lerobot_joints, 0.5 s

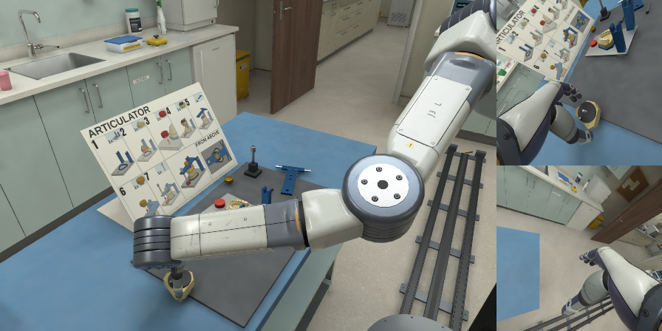R joints 106 15 -74 86 -111 99 -114, 583 2 538, 0 0 -100, 100 0 0, 96, tips 15 -12 123, 21 106 124, 4 106 125, -13 107 122, -28 104 102. L joints -39 50 53 53 100 -68 -83, 172 751 68, 0 0 -100, -99 12 0, 72, tips 15 -3 124, 24 -90 125, 7 -90 125, -10 -40 66, -21 -39 59. Torso joints 875. Base. Camera -317 792 630, 78 -32 -54, -38 -92 0
{"right_j1.pos": 106.2, "right_j2.pos": 15.4, "right_j3.pos": -73.6, "right_j4.pos": 86.3, "right_j5.pos": -110.9, "right_j6.pos": 98.7, "right_j7.pos": -113.6, "right_grip.pos": 100, "right_thumb_x.pos": 14.9, "right_thumb_y.pos": -12.0, "right_thumb_z.pos": 123.1, "right_index_x.pos": 21.1, "right_index_y.pos": 105.6, "right_index_z.pos": 124.2, "right_middle_x.pos": 3.9, "right_middle_y.pos": 106.3, "right_middle_z.pos": 125.3, "right_ring_x.pos": -12.5, "right_ring_y.pos": 106.7, "right_ring_z.pos": 121.6, "right_little_x.pos": -28.1, "right_little_y.pos": 104.4, "right_little_z.pos": 102.2, "left_j1.pos": -39.2, "left_j2.pos": 49.6, "left_j3.pos": 52.9, "left_j4.pos": 53.0, "left_j5.pos": 100.0, "left_j6.pos": -67.6, "left_j7.pos": -82.6, "left_grip.pos": 75, "left_thumb_x.pos": 14.8, "left_thumb_y.pos": -3.1, "left_thumb_z.pos": 124.1, "left_index_x.pos": 23.7, "left_index_y.pos": -90.0, "left_index_z.pos": 125.1, "left_middle_x.pos": 6.6, "left_middle_y.pos": -90.4, "left_middle_z.pos": 125.3, "left_ring_x.pos": -9.5, "left_ring_y.pos": -40.4, "left_ring_z.pos": 65.9, "left_little_x.pos": -20.9, "left_little_y.pos": -38.9, "left_little_z.pos": 59.4, "t1.pos": 874.6, "forward.pos": 0.0, "left.pos": 0.0, "turn_left.pos": 0.0}

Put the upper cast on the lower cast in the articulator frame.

{"right_j1.pos": 106.2, "right_j2.pos": 15.4, "right_j3.pos": -73.6, "right_j4.pos": 86.3, "right_j5.pos": -110.9, "right_j6.pos": 98.7, "right_j7.pos": -113.6, "right_grip.pos": 100, "right_thumb_x.pos": 14.9, "right_thumb_y.pos": -12.0, "right_thumb_z.pos": 123.1, "right_index_x.pos": 21.1, "right_index_y.pos": 105.6, "right_index_z.pos": 124.3, "right_middle_x.pos": 3.9, "right_middle_y.pos": 106.3, "right_middle_z.pos": 125.3, "right_ring_x.pos": -12.6, "right_ring_y.pos": 106.7, "right_ring_z.pos": 121.6, "right_little_x.pos": -28.1, "right_little_y.pos": 104.4, "right_little_z.pos": 102.2, "left_j1.pos": -34.6, "left_j2.pos": 49.4, "left_j3.pos": 49.7, "left_j4.pos": 47.8, "left_j5.pos": 99.4, "left_j6.pos": -66.9, "left_j7.pos": -86.6, "left_grip.pos": 75, "left_thumb_x.pos": 14.9, "left_thumb_y.pos": -3.0, "left_thumb_z.pos": 124.0, "left_index_x.pos": 23.7, "left_index_y.pos": -90.2, "left_index_z.pos": 125.0, "left_middle_x.pos": 6.7, "left_middle_y.pos": -90.5, "left_middle_z.pos": 125.3, "left_ring_x.pos": -9.6, "left_ring_y.pos": -40.4, "left_ring_z.pos": 65.4, "left_little_x.pos": -20.7, "left_little_y.pos": -38.9, "left_little_z.pos": 59.3, "t1.pos": 874.6, "forward.pos": 0.0, "left.pos": 0.0, "turn_left.pos": 0.0}
